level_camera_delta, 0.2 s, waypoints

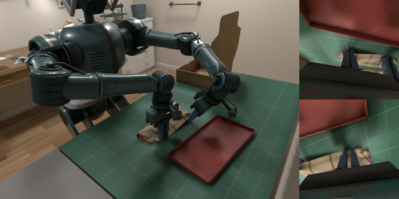R 20 454 541, -1 100 0, -76 -1 -65, 11. L 142 437 624, -37 84 39, -73 -1 -68, 2. Base. Camera 468, -3 49 87, 100 6 0

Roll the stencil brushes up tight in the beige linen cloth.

R503504503501500501497 L501500500500500500498 B500500500
